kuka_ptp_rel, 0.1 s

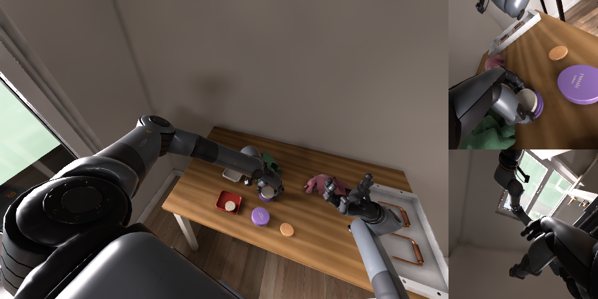R joints 23 18 -20 53 -33 110 -86, 511 -115 325, 0 36 93, -54 79 -30, 74, tips 16 1 124, 28 91 125, 6 92 125, -13 41 66. L joints 57 47 -88 89 85 -26 -21, 554 75 31, -1 1 -100, -36 93 2, 53, tips 17 -11 124, 27 -80 125, 6 -80 124, -14 -43 56. Torso joints 766. Camera 119 41 721, 59 35 -73, 52 -86 0

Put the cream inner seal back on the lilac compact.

R: PTP_REL {A1 0.10, A2 -0.02, A3 -0.02, A4 -0.18, A5 0.02, A6 0.06, A7 -0.03}
R: GRIP(73.9)
L: PTP_REL {A1 0.01, A2 -0.08, A3 0.02, A4 -0.14, A5 0.15, A6 -0.04, A7 -0.14}
L: GRIP(37.9)
